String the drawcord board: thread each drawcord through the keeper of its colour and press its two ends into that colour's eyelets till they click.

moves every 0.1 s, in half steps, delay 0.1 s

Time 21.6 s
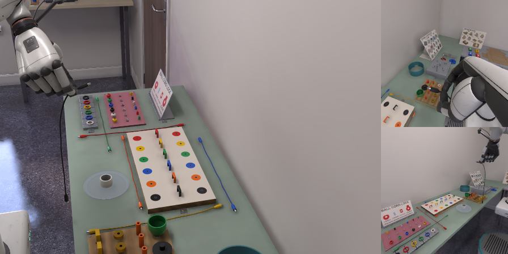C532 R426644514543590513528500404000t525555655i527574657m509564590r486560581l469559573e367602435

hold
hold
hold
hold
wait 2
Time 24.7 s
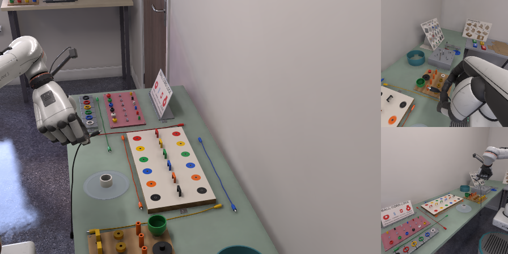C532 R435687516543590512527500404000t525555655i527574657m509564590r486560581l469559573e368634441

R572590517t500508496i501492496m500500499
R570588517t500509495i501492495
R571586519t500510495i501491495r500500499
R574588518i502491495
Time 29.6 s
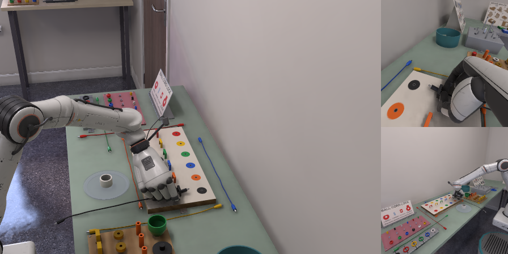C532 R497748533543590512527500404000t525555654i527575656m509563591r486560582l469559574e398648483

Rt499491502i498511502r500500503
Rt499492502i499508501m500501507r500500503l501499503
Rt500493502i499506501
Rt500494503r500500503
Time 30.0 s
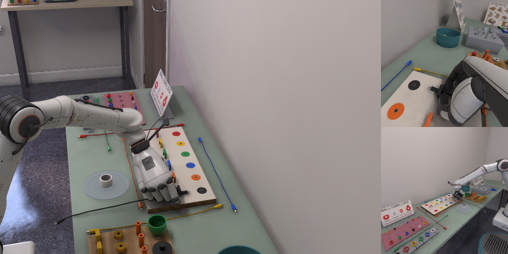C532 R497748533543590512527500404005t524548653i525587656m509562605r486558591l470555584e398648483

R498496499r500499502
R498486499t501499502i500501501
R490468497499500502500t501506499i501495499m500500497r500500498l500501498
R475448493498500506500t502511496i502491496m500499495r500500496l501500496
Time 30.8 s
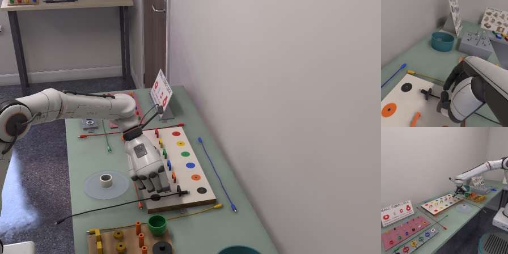C532 R487734530536593510527500404000t525554652i526582654m509561601r486557589l470556581e392643476

R397484473494500519500m500500503r500500503l500500503
R393492472494500521500r500500502
R392496472494500521500
R392500472494500521500
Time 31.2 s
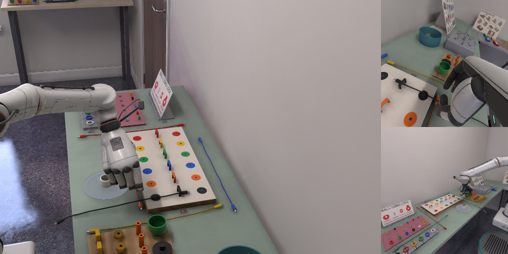C532 R461730524521598506528500404005t524547654i525586656m509561605r486557594l470556585e380637465

R393508472494500521500
R399518474494500519500
R413540476495500517500
R427564478495500515500
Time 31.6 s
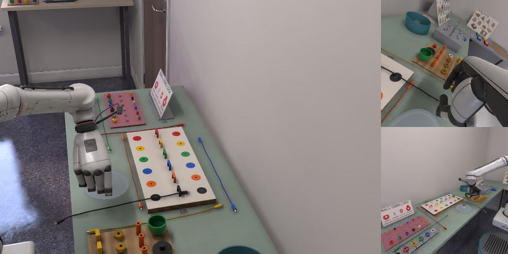C532 R437733518508600503528500404005t524547654i525586656m509561605r486557594l470556585e375635459

R444570483496500513500
R460558488497500511500
R477532493
R491512495
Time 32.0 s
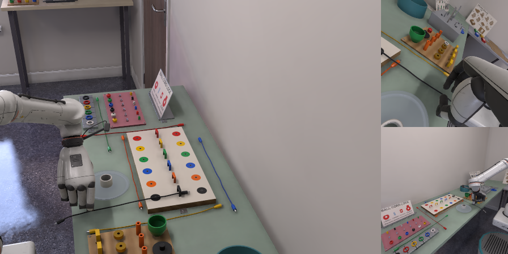C532 R426746515500600500528500404005t524547654i525586656m509561605r486557594l470556585e375636461

hold
hold
R507502492502500501500
R511508484
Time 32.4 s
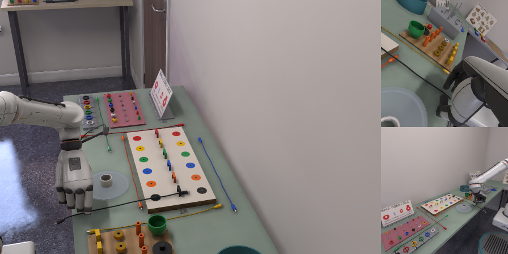C532 R426747515500600500529500404005t524547654i525586656m509561605r486557594l470556585e375636461

R510512482
R508516486
R505516491
R501516496
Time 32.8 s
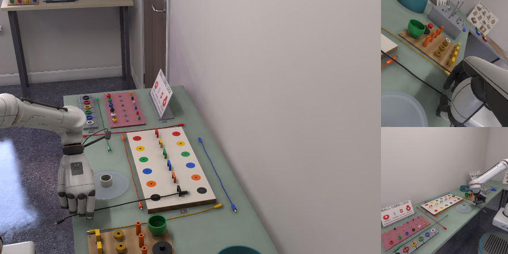C532 R428750513500600501529501404005t524547654i525586656m509561605r486557594l470556585e376636460

R501514498
R501510498
R501504498
hold
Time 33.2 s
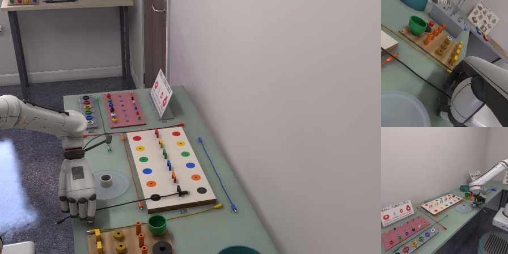C532 R428753512500600500529500404005t524547654i525586656m509561605r486557594l470556585e376636462

hold
Rt501505500i500496501
hold
Rt500504500i500496501
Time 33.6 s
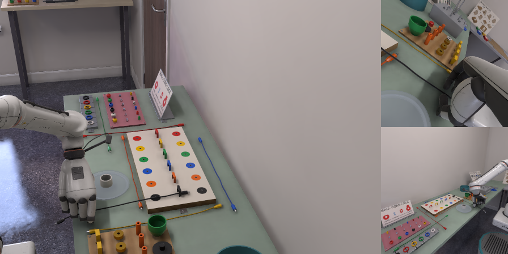C532 R428753512500600500528500404002t524550654i526584656m509561605r486557594l470556585e376636462

Rt500503501i500496501
Rt500502500i501496500
Rt500503500i500496501
Rt500504500i500496501
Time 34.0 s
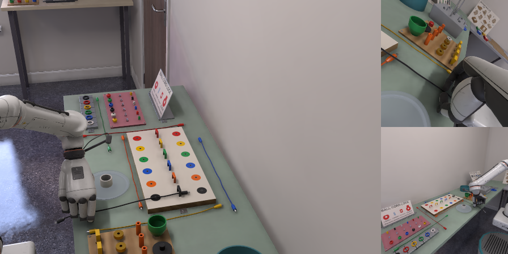C532 R428753512500600501528501404000t525554655i526579656m509561605r486557594l470556585e376636462

Rt500504500i500496501
R498502499t500505499i500496500
Rt500505499i501495500
Rt500502498i500498499
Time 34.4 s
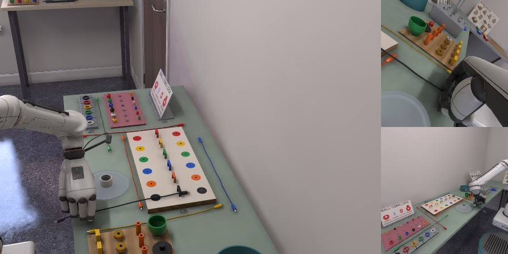C532 R428753512500600501528501404000t524556655i526577657m509561605r486557594l470556585e376636462

Rt501505497i501495498m500500497r500500497l500500497
Rt501509495i501492496m500499495r500500496l501500496
Rt501510495i501491496r500500496
R501496498m500500495r500500496l501501496
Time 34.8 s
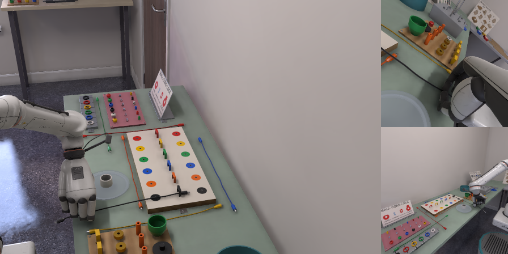C532 R428753512500600501528501404000t525557655i527575656m509561602r486557591l470556582e376636462

R501488498m500500495r500500496
R502474499m500500496r500501496l501501497
R502462499m500500496r500501496l500501497
R508462500m500500496r500501496l500501497
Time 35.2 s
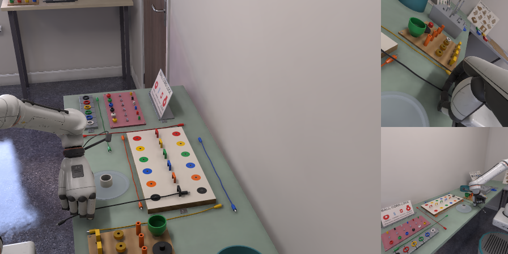C532 R428749512500600501529501404000t525557655i527575656m509561596r486557586l470557578e375635460

R517466505m500500496r499501496l500501497
R531476509m500501497r499501497l500501497
R544486513m500501497r499502497
R557494517m500502498l500501498
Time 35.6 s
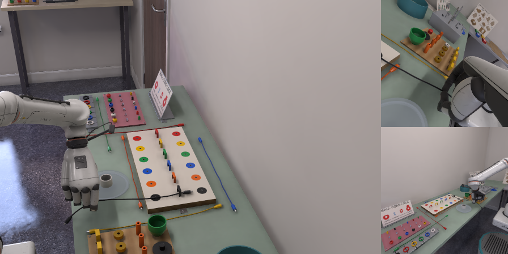C532 R433743514500600501529501404000t525557655i527575656m509562591r486558581l469559574e377636461

R567500520500502500500m500502498r500502499
R571504521r500502499
R570506523
R565506521
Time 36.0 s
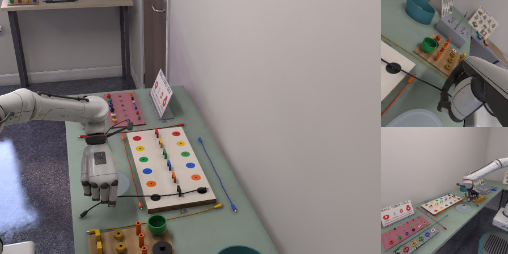C532 R448743519499600500528501404000t525557655i527575656m509564589r486561579l469560572e385639470

R561506518
R556506517501502498500
R550508515
R546508514
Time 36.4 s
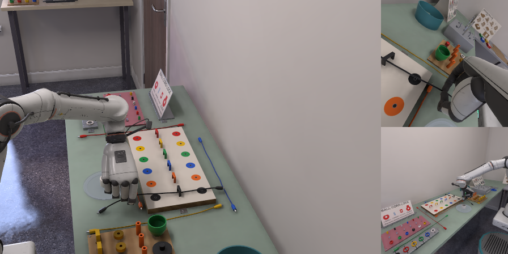C532 R460745523498600500527500404000t525557655i527575656m509564589r486561579l469560572e391642476

R542508513
R536508511
R529506507
R518502503
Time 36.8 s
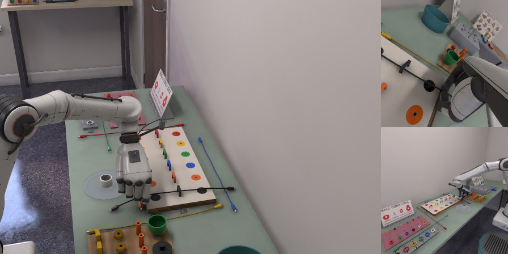C532 R470747526499600500526500404000t525557655i527575656m509564589r486561579l469560572e397647482

R506500502
hold
hold
hold
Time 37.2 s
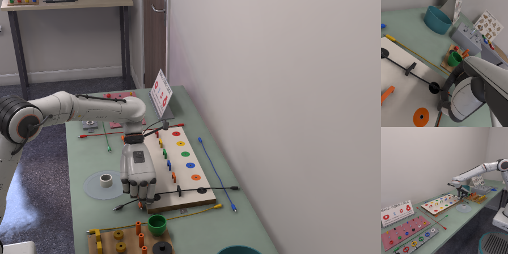C532 R472747527499600500527500404000t525557655i527575656m509564589r486561579l469560572e398647482

hold
hold
R498496499
hold
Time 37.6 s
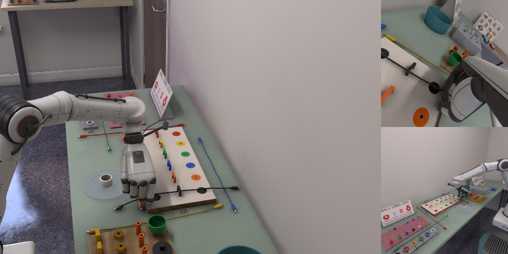C532 R472747527499600500527500404000t525557655i527575656m509564589r486561579l469560572e398647482

hold
hold
hold
Rt501507496i501495497m500500502r500500501l501499501
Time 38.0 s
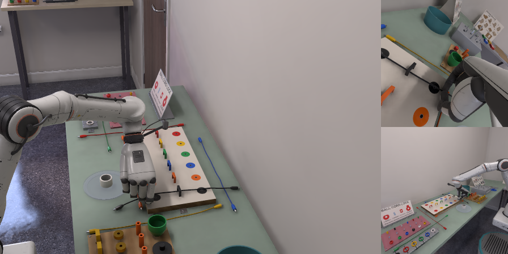C532 R472747527499600500527500404000t525557655i527575656m509564589r486561579l469560572e398647482

Rt500498498i500504499m500497505r500500505l501498505
Rt500489500i499512501m499498512r500497511l501497510
Rt500487500i498514501m499499513r500498507l501498506
R499498498t500489501i498511501r500499504l500499502
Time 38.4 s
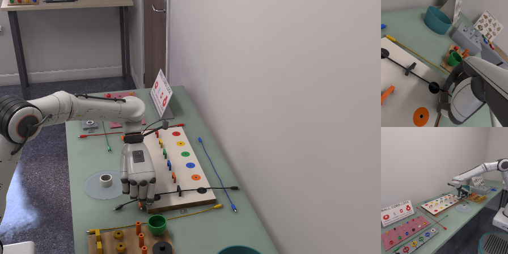C532 R472747527499600500527500404001t525550654i526583656m509561598r486559588l470556580e398647482

Rt500496500i499504500r500500503l500500502
Rm500500502
Rr500500503l501500502
R499492498r500499502l501500502
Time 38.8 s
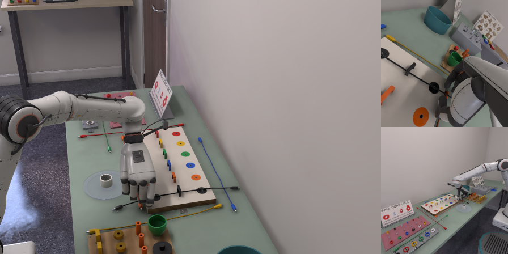C532 R472747527499600500527500404011t525543654i525590656m509561605r486558592l469556582e398647482

R499482498
R504466499r500499501l500499502
R514454502
R537450509501500498500
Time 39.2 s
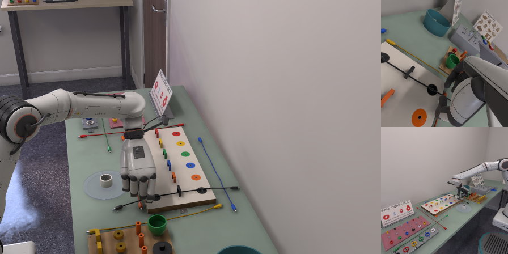C532 R473740528500600500527500404011t525544654i525590656m509561605r486557594l470555585e397646481

R564452515502500494500
R584464521503500490500
R593480524505498485500
R585490521505498483500
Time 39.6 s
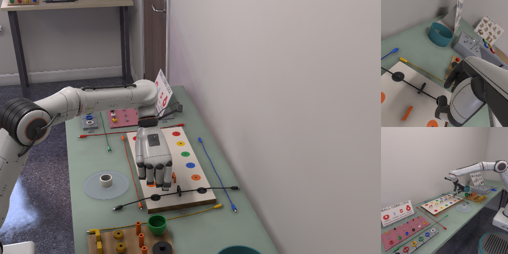C532 R488733532505600502527500404011t525544654i525590656m509561605r486557594l469555585e402650484

R564494515505500485500
R539494508
R516498503
R502498499503500497500
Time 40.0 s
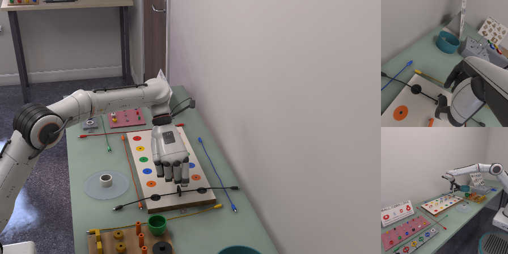C532 R500732535512599504527500404011t525544654i525590656m509561605r486557594l469555585e408655488

R499498498
hold
B503504500
B511514501
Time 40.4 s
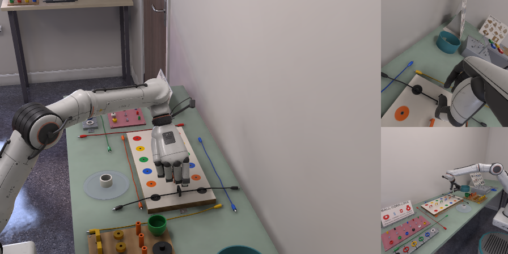C532 R501732536513599505527501404011t525544654i525590656m509561605r486557594l469555585e408655489

B519525502
B523530502
B519524502
B509511501
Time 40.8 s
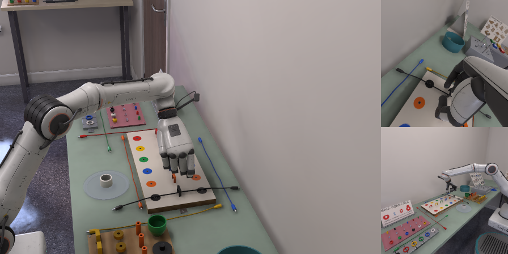C532 R506732550513599505528501404011t525544654i525590656m509561605r486557594l469555585e413655502

hold
hold
hold
hold
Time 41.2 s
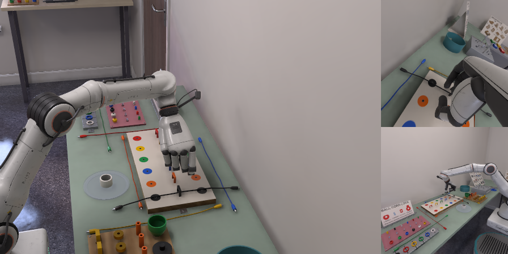C532 R505731550513599505528501404011t525544654i525590656m509561605r486557594l469555585e413655502

hold
hold
R522490496501500496500
R549486492502500492500
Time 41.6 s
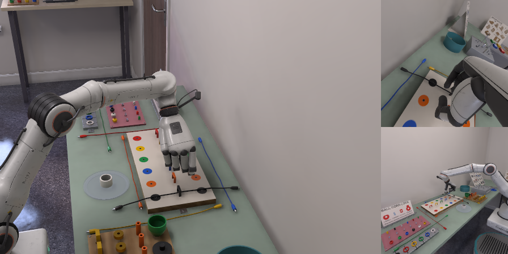C532 R506732550513599505528501404011t525544654i525590656m509561605r486557594l469555585e414655502

R579490489504500489500
R596500488505500485500
R591524488504500487500
R574548489504500489500
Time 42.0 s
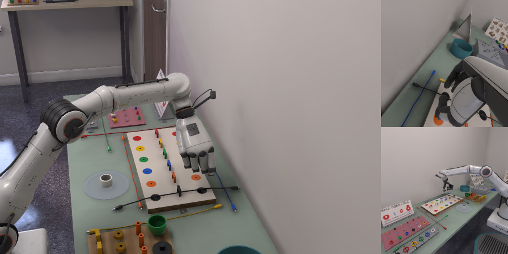C532 R525731548522597507528501404011t525544654i525590656m509561605r486557594l469555585e420660504

R546558493503500490500
R524552497502500492500
R509528499
R501508498
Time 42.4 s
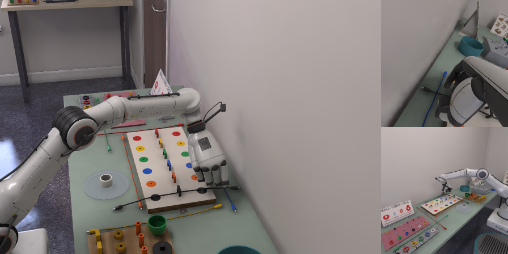C532 R535743547526596508527500404011t525544654i525590656m509561605r486557594l469555585e427667506

hold
hold
hold
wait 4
R509504499500502500500
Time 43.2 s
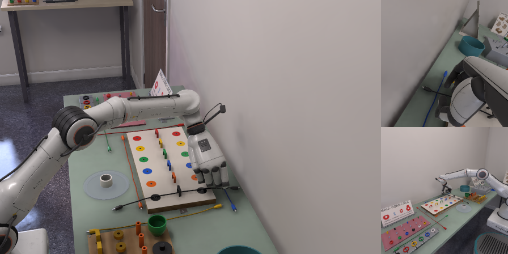C532 R535743547527596508527501404011t525544654i525590656m509561605r486557594l469555585e427667505

R519508500500504500500
R532516504500508500500
R540518506501510498500
R535522502501508498500
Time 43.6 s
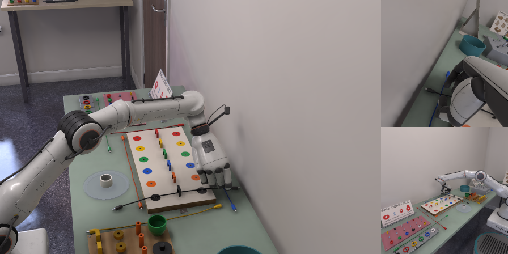C532 R540746548527596507523500403011t525544654i525590656m509561605r486557594l469555585e433677509

R527522500501506498500
R517520499
R507520498
R501514496
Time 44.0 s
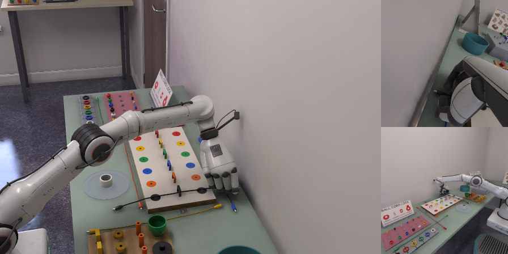C532 R545751549528596506519500402011t525544654i525590656m509561605r486557594l469555585e437685511

R499510498
R499504498
hold
hold
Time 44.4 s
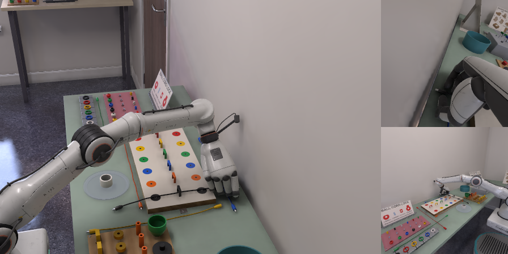C532 R546753548528596506519500402011t525544654i525590656m509561605r486557594l469555585e437684511

Rt499504501i500496501
hold
Rt500504500i501495500
Rt500503500i501495500
Ri500495500
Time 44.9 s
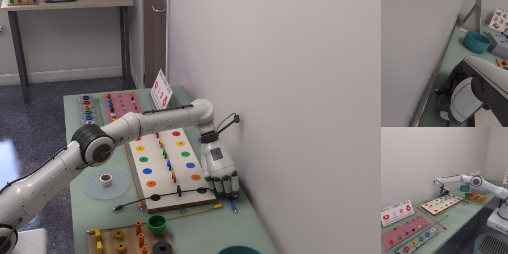C532 R546753548528596506519500402005t524548654i525586657m509561605r486557594l469555585e437684511

Rt500502500i500495500
Rt500503500i500495500
Ri501495500
Rt500501499i500498499
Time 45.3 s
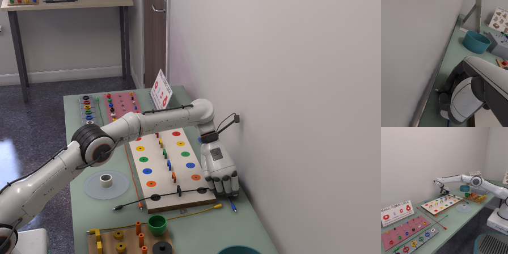C532 R546753548528596506519500402000t524550654i526581657m509561605r486557594l469555585e437684511

Rt501506497i501494496m500500497r500501497l501501497
Rt501512494i502489493m500500495r500500496l501501496
Rt501513494i502488493r500500496
R499496498t501512495i502489495m500500495r500500496l501501496
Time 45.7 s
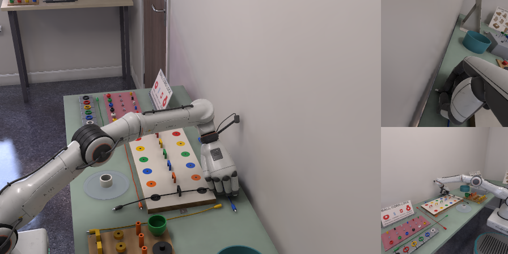C532 R546753549528596506519500402000t525551653i526579655m509562601r486557590l470556582e437684511

R499488498t501507498i501493498m500500496r500500496
R499476498t501505499i501495499m500500496r500500496l501501497
R496466499499494502500i501495498m500500496r499501496l500501497
R492466500498484508500m500500496r499501496l500501497
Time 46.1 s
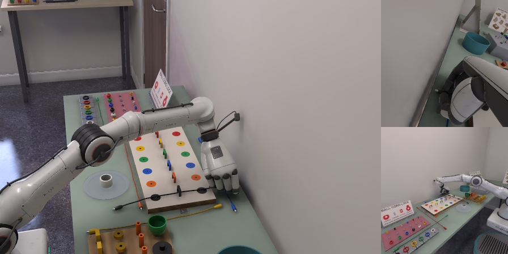C532 R545749549528596506521500402000t524551654i526579657m509562595r486558585l470557577e436683510

R485472502496470513500m500500496r500501496l500501497
R480478502492458519500t501506497m500501496r500501497l500501497
R478478504490450520500t501507496i501493496r500502498
R477480506490446520500t501509496i501492495m500502498r499502498
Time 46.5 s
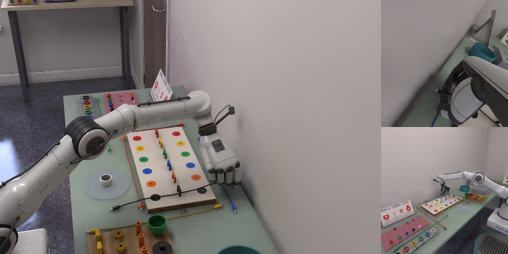C532 R542745549515599507545499410000t524551654i526579657m509562590r486559581l469559573e433676508

R477480506488446519500t502510496i502491495
R477480506485448516500t502511495i502490494r499502499
R477482506483448514500t502513494i502488494
R475482505479448513500
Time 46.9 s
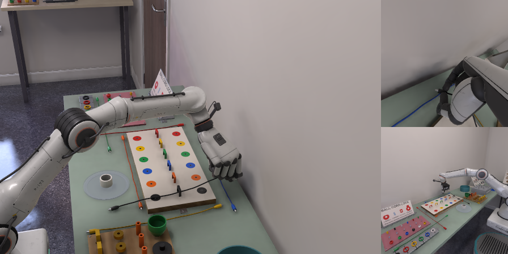C532 R536741551499600496580499440000t525552654i526579656m509564589r485561580l469559573e427666503

R475482505478450512500t502514494i503487494
R476484503476450509500i503487493
R476486497474452509500
R475490494471456506500
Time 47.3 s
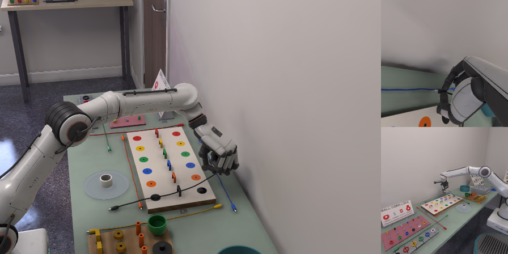C532 R530738550496597475597498476000t524552654i528579656m509564589r485561580l469559573e422660502

R474494490468458503500
R473496485464460502500
R473498479461464498500
R472502477458464493500t502512495i500488494l500501499
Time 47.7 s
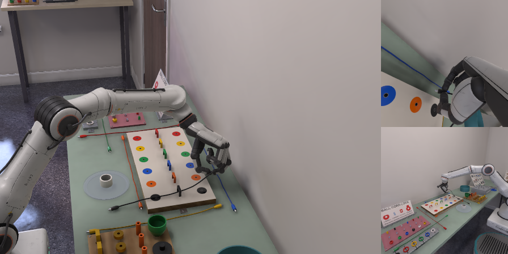C532 R526736547505588453600497504000t524552654i528579656m509564589r485561580l469559573e418657501

R471504472457466491500t503513494i501487493
R471504472457468489500t502512495i501489494r500500499
R471506472459470485500t503513493i503487493
R478510476468476488500t503514493
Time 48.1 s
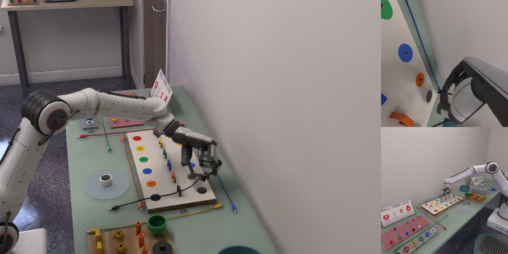C532 R520737539530564429594494534000t525552654i526579656m509564589r485561579l468560572e409651499

R487514488483488493500
R495510494
R499504498500500500500t502510496i500490495
Rt501506498i499494497m500500499
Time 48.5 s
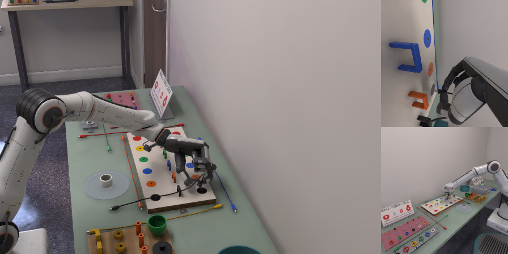C532 R519739538536558427591494540000t525552654i527579657m509564589r485561579l468560572e408650499

R499498498499500502500
R499498498
Rt502507497m500500501
R499500498
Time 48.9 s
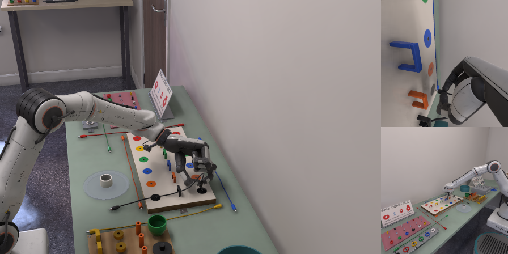C532 R519739538536557426591495540000t525551655i526579657m509564588r485561579l468560572e408650499

R501502498
R501506498
R503506497
R504504495
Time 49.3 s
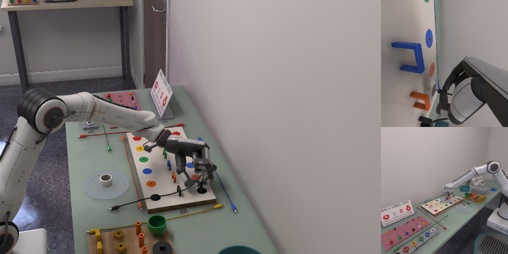C532 R520740538535558426592495540000t525551655i526579657m509564589r485561579l468560572e409651500

R504502493
R504502493
R504502495
R504502495
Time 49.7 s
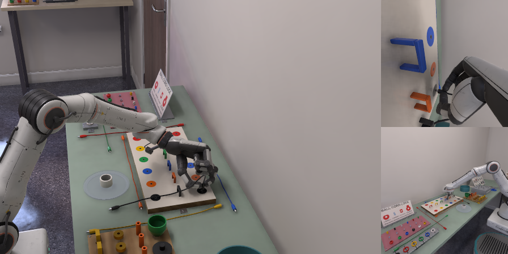C532 R521741537535558426592495540000t525551654i526579657m509564589r485561579l468560572e409651500

R502502494
R499502496t501508496i501493496
R496502499t502510496i502491496
R495502503t502511495i502490495
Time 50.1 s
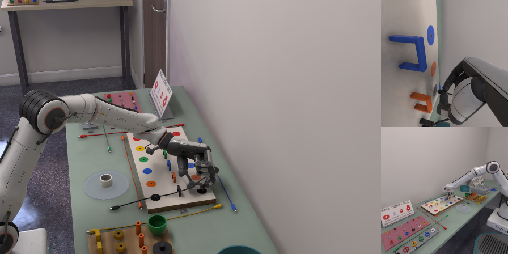C532 R521741536535558426591495540000t524552654i526579657m509564589r485561579l468560572e409651499

R493500502t502512495i502488494
Rt503513494i502487493
Rt503514493i503486492
hold
